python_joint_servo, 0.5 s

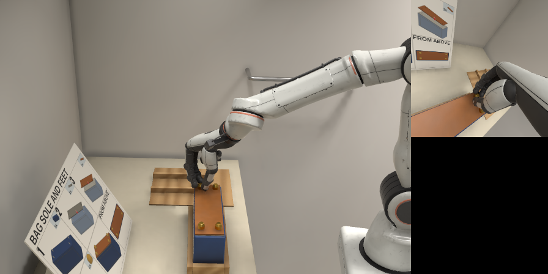R joints 2 1 120 -50 40 54, 596 -85 140, 1 0 -100, 78 -63 1, 8, tips 21 53 176, 34 82 178, 9 82 178, -14 57 94, -30 55 85. Torso joints 435. Base. Camera 432 1058 862, 12 -89 -45, -99 -16 4
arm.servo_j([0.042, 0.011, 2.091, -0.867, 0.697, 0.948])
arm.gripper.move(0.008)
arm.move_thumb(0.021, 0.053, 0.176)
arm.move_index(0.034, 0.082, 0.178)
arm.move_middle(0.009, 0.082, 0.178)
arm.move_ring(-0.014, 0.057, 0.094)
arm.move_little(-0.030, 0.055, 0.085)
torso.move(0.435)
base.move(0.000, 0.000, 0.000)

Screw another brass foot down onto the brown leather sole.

arm.servo_j([-0.095, 0.275, 1.770, -1.120, 1.474, 1.517])
arm.gripper.move(0.000)
arm.move_thumb(0.024, 0.071, 0.169)
arm.move_index(0.032, 0.071, 0.174)
arm.move_middle(0.008, 0.071, 0.173)
arm.move_ring(-0.014, 0.057, 0.086)
arm.move_little(-0.029, 0.057, 0.078)
